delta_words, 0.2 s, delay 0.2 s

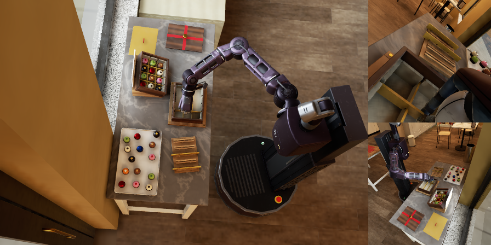R 157 1833 718, 1 100 -3, -14 -3 -99, 0, tips 13 31 105, 14 43 105, 5 37 57, -8 34 51, -18 33 47. Base. Camera 2683, 7 94 34, 100 -8 0

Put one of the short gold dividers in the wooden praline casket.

R down 4t501505499i501499499m500500500r500500500l500500500 B500500500
